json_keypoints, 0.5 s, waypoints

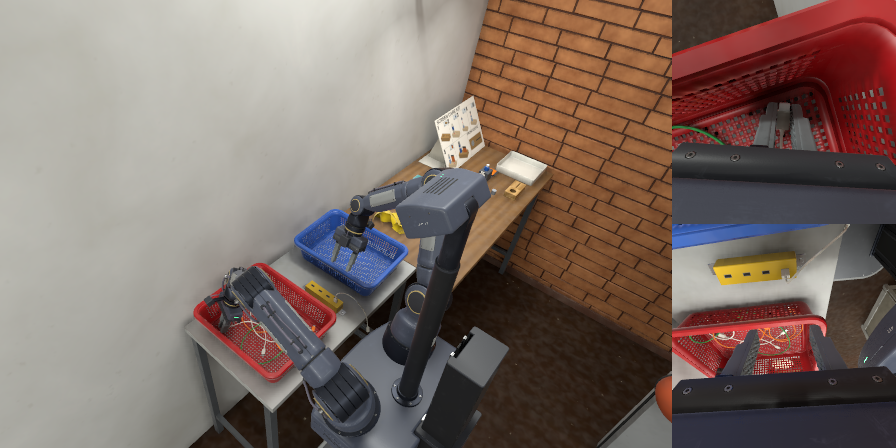R 400 -212 1019, 0 41 -91, -100 0 0, 56. L 609 160 829, 13 32 -94, 93 -37 0, 14. Base. Camera -246 674 2157, 46 -60 -66, -76 -65 6
{"right": {"points": [400.8, -261.4, 1128.6, 438.5, -212.0, 1019.1, 362.4, -212.0, 1019.3]}, "left": {"points": [593.8, 120.9, 941.9, 624.7, 153.3, 829.2, 593.0, 165.8, 829.3]}, "base": [0.0, 0.0, 0.000]}

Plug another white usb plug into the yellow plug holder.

{"right": {"points": [400.6, -262.2, 1128.5, 438.4, -212.7, 1019.0, 362.2, -212.7, 1019.2]}, "left": {"points": [564.9, 57.2, 997.9, 610.8, 146.5, 931.4, 592.2, 153.8, 931.5]}, "base": [-0.9, 0.0, 0.000]}
